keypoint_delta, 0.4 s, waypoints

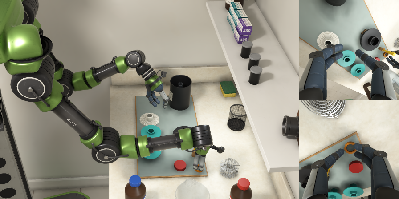R 216 1261 1079, 0 100 0, -34 0 -94, 24, tips 0 -21 146, 12 20 147, -12 20 147. L 53 1163 1335, 26 96 -7, 70 -24 -68, 30, tips 0 25 145, 12 -23 147, -12 -23 147. Base. Camera 1304, 0 65 76, 100 -1 0

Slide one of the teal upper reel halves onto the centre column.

R500500500t500500500i500500500m500500500 L435563433530483501537493490t500500500i500500500m500499500 B500500500
